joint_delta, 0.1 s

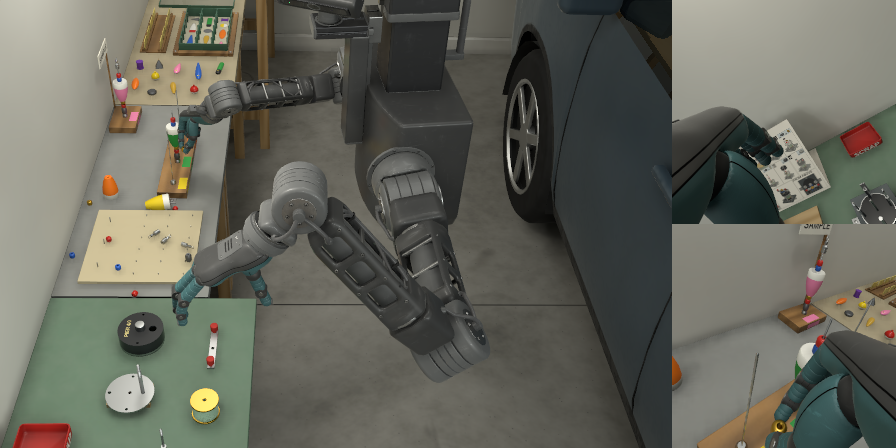R joints -14 51 5 124 15 -82 96, 466 -451 143, 31 15 -94, 40 -92 -1, 3, tips 15 33 124, 16 58 125, 6 44 70, -10 40 62. L joints -9 85 60 104 90 -104 10, 382 529 552, 0 0 -100, -100 0 0, 96, tips 15 12 123, 21 -106 124, 4 -106 125, -13 -107 122. Torso joints 454. Base. Camera 375 1339 1389, -14 -75 -65, -99 15 4

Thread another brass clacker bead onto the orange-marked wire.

R409518628495562542452497t500503499i500498500m500500500r500501499 L500499500501499500500500 T501 B500500500
